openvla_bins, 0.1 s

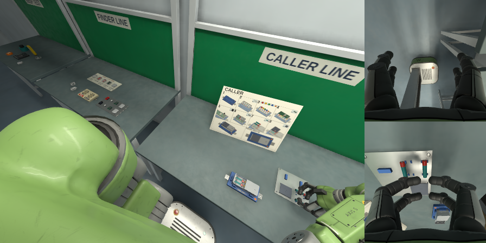R 557 362 611, -20 51 84, -53 66 -53, 13, tips 18 -15 131, 18 14 131, -18 15 130, -18 -15 130. L -492 203 673, 0 63 78, 61 -62 50, 126, tips 18 74 147, 18 -74 147, -18 -74 147, -18 74 147. Base. Camera 749, 0 -62 -78

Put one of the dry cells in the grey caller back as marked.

128 130 130 128 128 128 26 128 128 128 128 128 128 128 128 128 128 128 128 128 128 128 128 128 128 255 128 128 128 128 128 128 128 128 128 128 128 128 128 128 128
